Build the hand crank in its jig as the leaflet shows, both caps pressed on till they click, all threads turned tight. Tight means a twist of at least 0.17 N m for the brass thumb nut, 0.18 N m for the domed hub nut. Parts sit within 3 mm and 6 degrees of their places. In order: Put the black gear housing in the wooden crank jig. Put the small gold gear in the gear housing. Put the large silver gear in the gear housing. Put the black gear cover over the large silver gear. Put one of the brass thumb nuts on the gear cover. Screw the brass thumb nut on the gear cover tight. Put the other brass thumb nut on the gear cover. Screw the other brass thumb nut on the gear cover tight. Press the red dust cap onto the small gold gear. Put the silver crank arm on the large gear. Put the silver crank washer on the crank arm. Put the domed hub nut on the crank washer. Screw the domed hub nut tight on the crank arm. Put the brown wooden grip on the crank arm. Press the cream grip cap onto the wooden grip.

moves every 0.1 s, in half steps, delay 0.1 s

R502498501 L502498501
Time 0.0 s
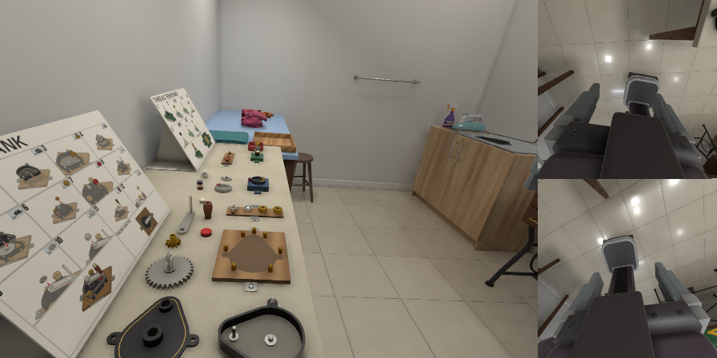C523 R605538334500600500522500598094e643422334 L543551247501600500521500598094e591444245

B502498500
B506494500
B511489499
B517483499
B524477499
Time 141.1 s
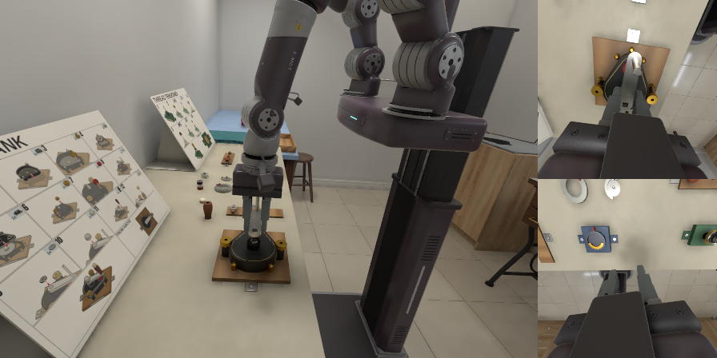C523 R505561485500600500480500598034e532439491 L499580373501600500600499498025e523458383

L502508501
L502508501
L502506501
L501506502
L501506502
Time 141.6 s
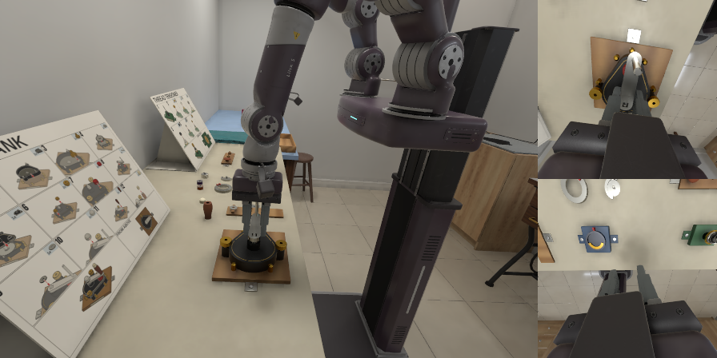C523 R505561485500600500480500598034e532439491 L499582373500600500600500498025e522460382

L502508501
L502506501
L502506501
hold
hold
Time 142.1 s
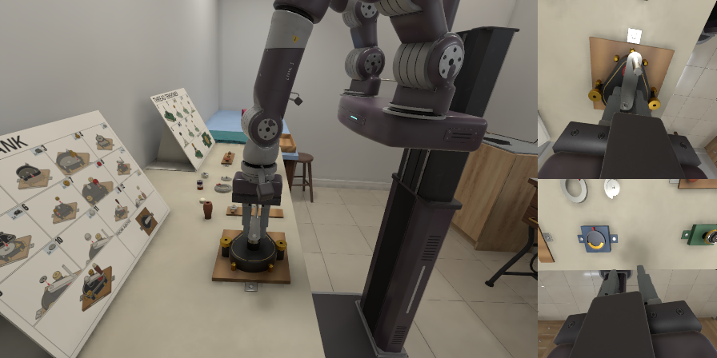C523 R505561486500600500480500598034e532439491 L499583373500600499600500498025e522461382

L500498500500500500500
hold
hold
hold
L502496501
hold
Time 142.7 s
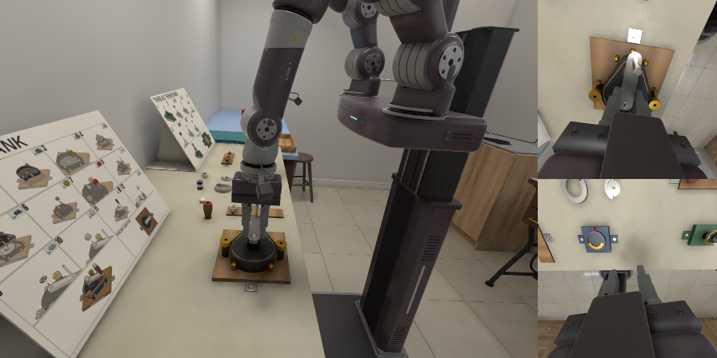C523 R505561485500600500480500598034e532439491 L499583373500600499600500498025e522461383

hold
hold
L501498502500500500511
hold
hold
hold
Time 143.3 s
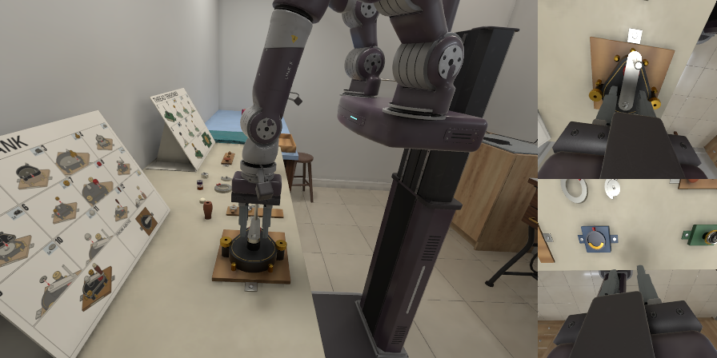C523 R505561485500600500480500598034e532439491 L498583373501600499600499498036e522461383

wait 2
L504478501502498501496
L503454505
L497430520
L490418539
L481430563
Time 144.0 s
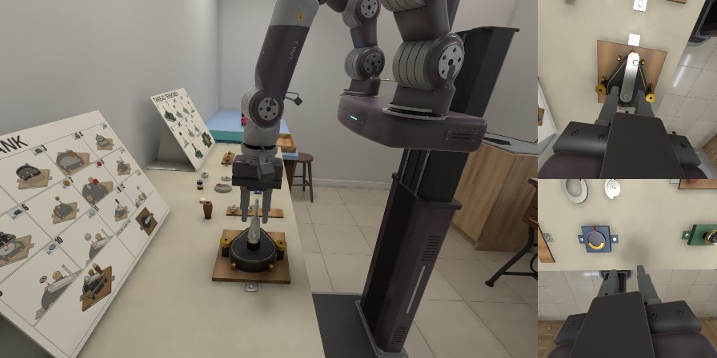C523 R505561485500600500480500598034e532439491 L497570376500600500600500499032e526450387

L474452582
L469476593500498500500
L465490598502498501500
L467498601
L469504601502498501500
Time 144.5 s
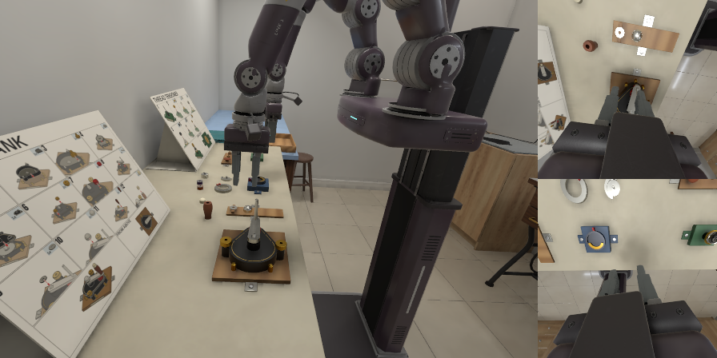C523 R504561485500600500480500598034e532439491 L489564400500600499600500500032e525447403

L470520596502498501500
L473540586
L480566561
L488584536
L496580515
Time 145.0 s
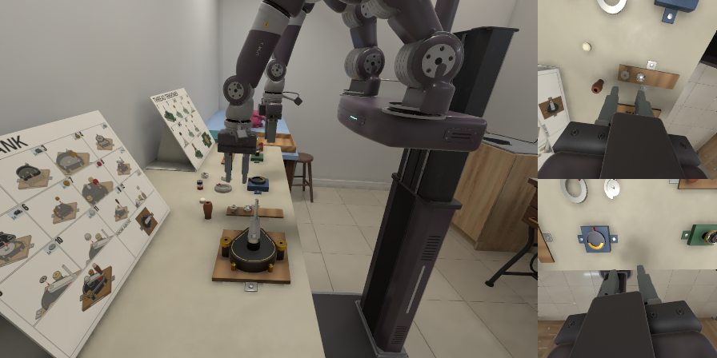C523 R505561486500600500480500598034e532439491 L483577418501600499600499501032e517459414

L501562504
L504532501501498502500
L504510501
hold
hold
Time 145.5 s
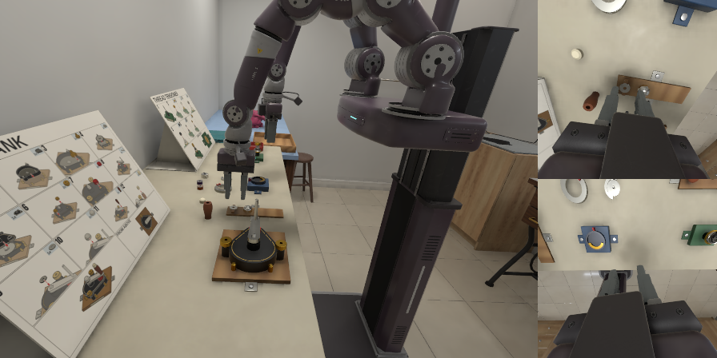C523 R505561485500600500480500598034e532439491 L483585419500600500600500502032e514466415

L499516498
L495534495500498500500
L497538495
L499532498
L501520498
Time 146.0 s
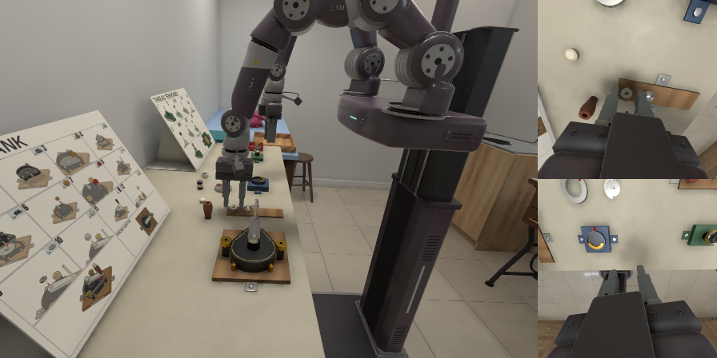C523 R504561485500600500480500598034e532439491 L482593418500600500600500503032e512473414

hold
L502498501
hold
L502498501500500500496
hold
L502498501500500500496
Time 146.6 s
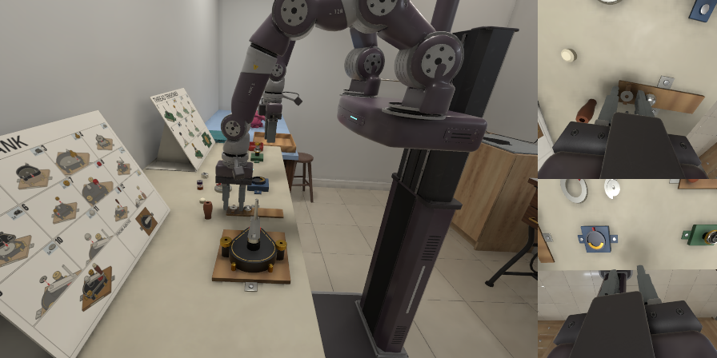C523 R505561485500600500480500598034e532439491 L482594418500600500600500503028e512474414

hold
L502498501500500500496
hold
L502498499500500500496
hold
L502498501
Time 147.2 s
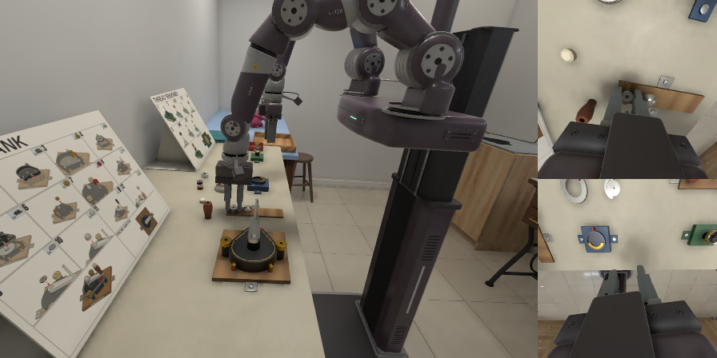C523 R505561485500600500480500598034e532439491 L482594418500600500600500503021e512473414

hold
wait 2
L502470499
L502438499
L503410497500498500500
L506398491500492500500
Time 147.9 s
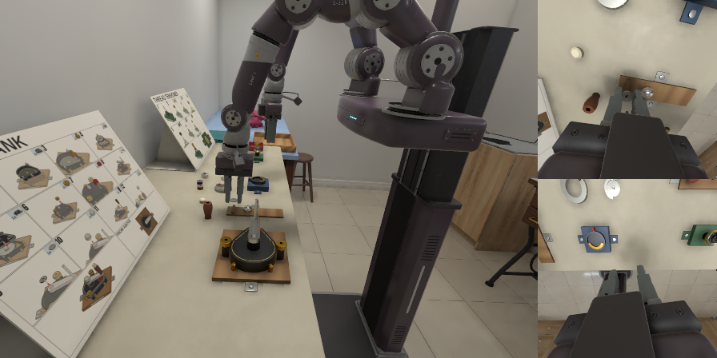C523 R505562485500600500480500598034e532439491 L482583417499600500600501504021e515464414

L512400470500476500500
L521412446501456498500
L528440420501436498500
L534468404501424498500
L539488394501416498500
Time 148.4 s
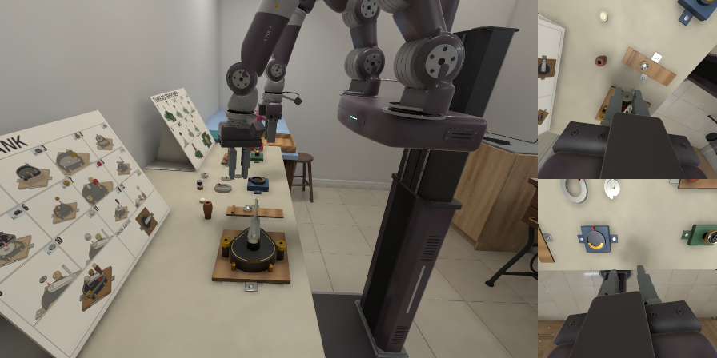C523 R505561485500600500480500598034e532439491 L487564402499600501589501546021e524447404

L541496393501414498500
L541500395501414498500
L538508396499414498500
L534530406499422498500
L530554421498436499500
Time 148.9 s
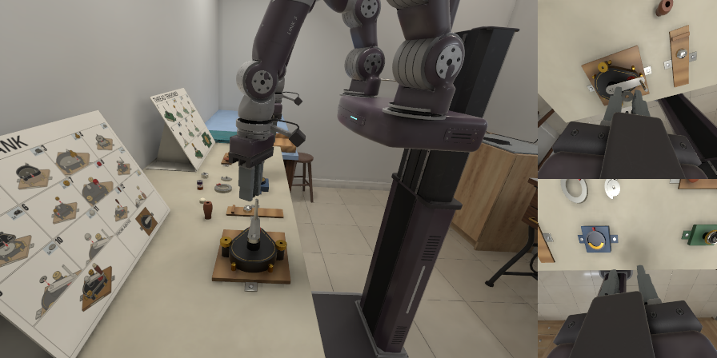C523 R505561485500600500480500598034e532439491 L496567376500600501533499594021e528448386

L520564449498458499500
L511558476498480499500
L504534493
L504512499499498502500
hold
